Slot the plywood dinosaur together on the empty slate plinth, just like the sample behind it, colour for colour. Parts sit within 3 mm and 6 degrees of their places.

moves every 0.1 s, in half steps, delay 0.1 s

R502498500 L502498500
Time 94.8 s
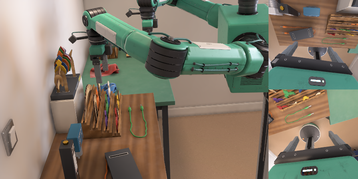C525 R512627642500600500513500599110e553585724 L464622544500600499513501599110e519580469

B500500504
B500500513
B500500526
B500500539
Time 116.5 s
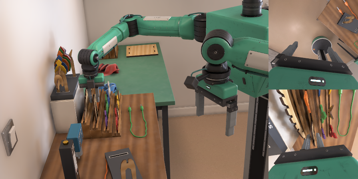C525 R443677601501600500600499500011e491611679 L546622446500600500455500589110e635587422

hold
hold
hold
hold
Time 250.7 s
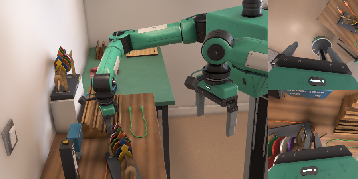C525 R462683545501600501476499597013e479619636 L546622446500600501455500589110e635587422

R505424507
R511416520e499458518
R520414538500500500540e501456533
R530422555500500500540
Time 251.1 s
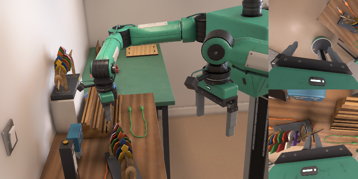C525 R463668547501600500475500597013e479611639 L546622446500600501455499589110e635586422

R536434566500500500540
R539440573500500500523
R541448575
R535458562500500498500
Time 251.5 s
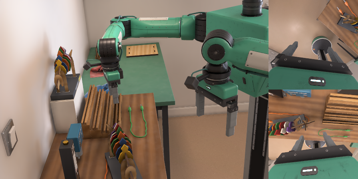C525 R471652560500600500475500597070e481604652 L546622446500600501455499589110e635586422

R525466546
R514480525
hold
hold
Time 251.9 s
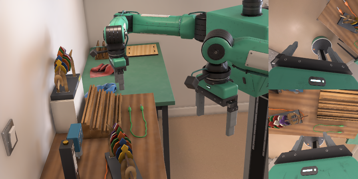C525 R476645570501600500475500597070e483602662 L546622446500600500455500589110e635586422

hold
hold
hold
hold
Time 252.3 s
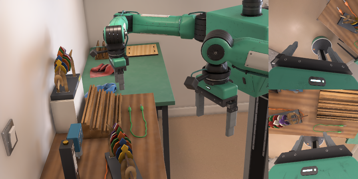C525 R476645570501600500475500597070e483602662 L546622446500600501455500589110e635586422

hold
hold
hold
hold
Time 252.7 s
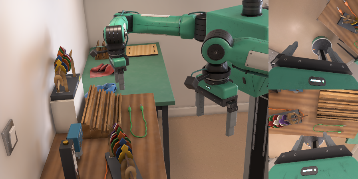C525 R476645570501600500475500597070e483602662 L546622446500600500455500589110e635586422

hold
hold
hold
hold
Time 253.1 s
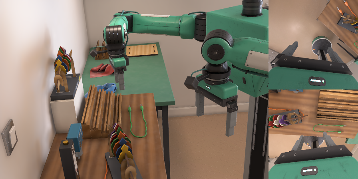C525 R476645570501600500475500597070e483602662 L546622446500600500455500589110e635586422

done
